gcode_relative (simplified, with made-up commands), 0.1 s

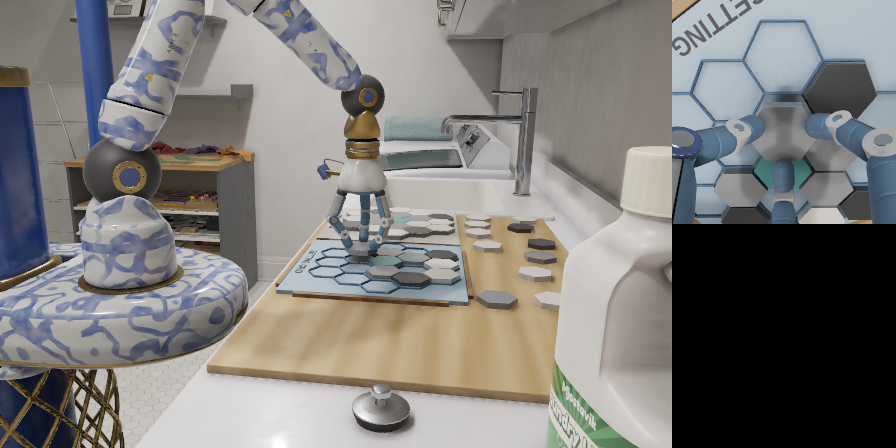R 407 184 58, 0 1 -100, 87 50 1, 36, tips 0 -25 146, 23 13 146, -23 13 146. Base. Camera 526 -784 328, -16 96 -24, 99 17 0

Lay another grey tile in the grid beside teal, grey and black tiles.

G91 G1 X0.1 Y0.0 Z-2.0 A0.0 B0.0 C0.0 S21.7
